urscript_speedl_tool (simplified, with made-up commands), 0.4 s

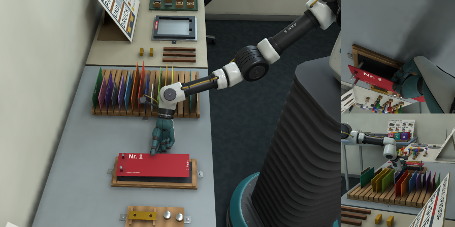R -64 995 713, -28 9 -96, 12 99 6, 0, tips 14 39 124, 24 52 126, 6 54 125, -10 43 56, -22 42 51. Base. Camera 1853, 0 74 68, 100 0 0

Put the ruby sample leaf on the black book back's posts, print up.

speedl(in_tool([0.001, 0.019, 0.004, -0.27, 0.02, -0.03]), a=5)
rq_move(255)
set_thumb([0.000, -0.003, 0.000])
set_index([0.000, 0.000, 0.000])
set_middle([-0.001, 0.003, 0.000])
set_ring([0.000, 0.000, 0.000])
set_little([0.000, 0.000, 0.000])
set_base([0.000, 0.000, 0.000])
